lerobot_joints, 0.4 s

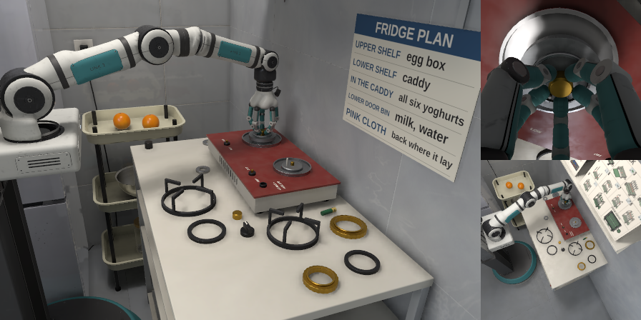R joints -12 67 39 0 74 120, 784 160 114, 0 -1 -100, -31 -95 1, 26, tips 0 -21 147, 20 -7 147, 12 17 146, -12 17 147, -20 -7 147. Torso joints 697. Base. Camera 242 -1101 626, 31 85 -42, 94 -33 2
{"j1.pos": -12.4, "j2.pos": 67.3, "j3.pos": 39.1, "j4.pos": -0.2, "j5.pos": 73.7, "j6.pos": 120.4, "grip.pos": 17, "thumb_x.pos": 0.0, "thumb_y.pos": -21.5, "thumb_z.pos": 146.8, "index_x.pos": 20.0, "index_y.pos": -6.7, "index_z.pos": 146.7, "middle_x.pos": 12.5, "middle_y.pos": 16.9, "middle_z.pos": 146.1, "ring_x.pos": -12.3, "ring_y.pos": 16.8, "ring_z.pos": 146.9, "little_x.pos": -19.8, "little_y.pos": -6.8, "little_z.pos": 146.8, "t1.pos": 696.6, "forward.pos": 0.0, "left.pos": 0.0, "turn_left.pos": 0.0}

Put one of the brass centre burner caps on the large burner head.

{"j1.pos": -12.8, "j2.pos": 66.1, "j3.pos": 39.0, "j4.pos": -0.1, "j5.pos": 74.8, "j6.pos": 120.2, "grip.pos": 30, "thumb_x.pos": 0.0, "thumb_y.pos": -33.2, "thumb_z.pos": 145.9, "index_x.pos": 31.9, "index_y.pos": -10.5, "index_z.pos": 145.8, "middle_x.pos": 19.9, "middle_y.pos": 26.9, "middle_z.pos": 146.2, "ring_x.pos": -19.7, "ring_y.pos": 26.7, "ring_z.pos": 145.9, "little_x.pos": -31.1, "little_y.pos": -10.2, "little_z.pos": 145.7, "t1.pos": 696.7, "forward.pos": 0.0, "left.pos": 0.0, "turn_left.pos": 0.0}
